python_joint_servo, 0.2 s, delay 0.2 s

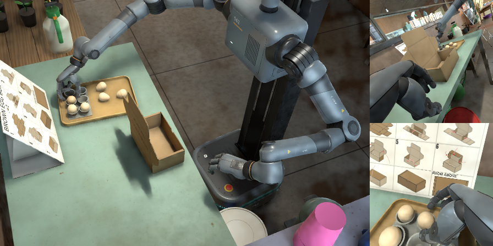R joints 64 54 -81 55 108 -25 28, 756 -331 835, 8 51 -86, 96 -26 -6, 28, tips 17 15 124, 26 77 125, 6 44 74, -13 40 66. L joints -23 49 20 123 102 -68 -44, 408 315 891, 6 -38 -92, -62 71 -33, 31, tips 17 -23 124, 26 -71 125, 6 -70 124, -15 -71 121. Torso joints 645. Base. Camera 962 914 2080, -35 -54 -76, -87 49 4
right.servo_j([1.111, 0.946, -1.415, 0.963, 1.892, -0.435, 0.496])
right.gripper.move(0.028)
right.move_thumb(0.017, 0.015, 0.124)
right.move_index(0.026, 0.077, 0.125)
right.move_middle(0.006, 0.044, 0.074)
right.move_ring(-0.013, 0.040, 0.066)
left.servo_j([-0.409, 0.856, 0.351, 2.142, 1.778, -1.190, -0.766])
left.gripper.move(0.031)
left.move_thumb(0.017, -0.023, 0.124)
left.move_index(0.026, -0.071, 0.125)
left.move_middle(0.006, -0.070, 0.124)
left.move_ring(-0.015, -0.071, 0.121)
torso.move(0.645)
base.move(0.000, 0.000, 0.000)

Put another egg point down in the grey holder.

right.servo_j([1.155, 1.078, -1.452, 1.156, 1.803, -0.403, 0.521])
right.move_index(0.027, 0.077, 0.125)
right.move_ring(-0.013, 0.040, 0.067)
left.servo_j([-0.407, 0.857, 0.350, 2.141, 1.777, -1.190, -0.764])
left.move_thumb(0.017, -0.024, 0.123)
